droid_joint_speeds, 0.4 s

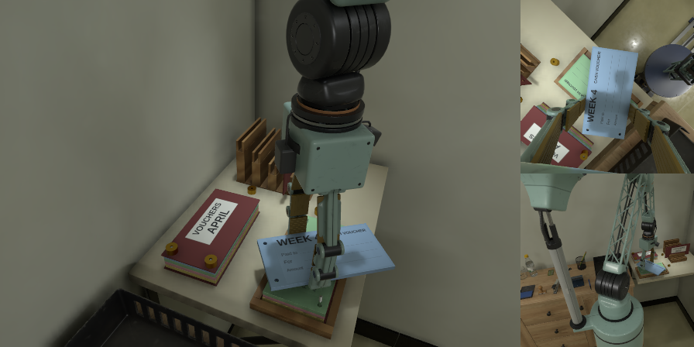R joints 35 36 129 1 14 108, 505 -336 86, 1 0 -100, -59 81 0, 104. Torso joints 143. Camera 423 61 510, 33 -76 -57, -92 -40 1

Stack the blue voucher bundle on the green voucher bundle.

[0.00, 0.00, -0.01, -0.06, 0.02, -1.38, 0.44, 0.000]
